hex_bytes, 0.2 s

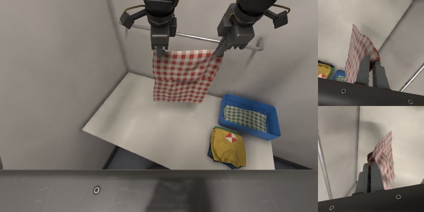R 216 237 397, 0 94 34, 0 34 -94, 3. L 2 237 397, 0 94 35, 0 -35 94, 8. Base. Head 0 56. Camera 759, 0 83 56, 100 0 0

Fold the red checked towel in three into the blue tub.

800800800800800800F34800800800800800800F337FF8007C0800800
